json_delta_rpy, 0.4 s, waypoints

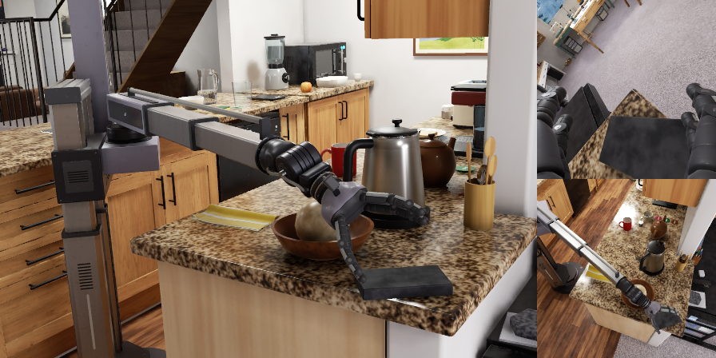R 554 -1221 1019, 46 -77 -44, -79 -14 -59, 126, tips 18 -74 146, 18 74 146, -18 74 146, -18 -74 147. Camera 201 -2191 1405, 15 96 -25, 99 -16 -4

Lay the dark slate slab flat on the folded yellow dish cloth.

{"arm": {"position": {"x": -19.7, "y": -21.1, "z": 16.0}, "rotation": {"roll": 2.8, "pitch": -11.5, "yaw": -4.7}, "thumb": {"thumb_x": 0.0, "thumb_y": -0.6, "thumb_z": 0.3}, "index": {"index_x": 0.0, "index_y": -0.1, "index_z": -0.3}, "middle": {"middle_x": 0.0, "middle_y": -0.1, "middle_z": 0.1}, "ring": {"ring_x": 0.0, "ring_y": 0.3, "ring_z": -0.3}}}
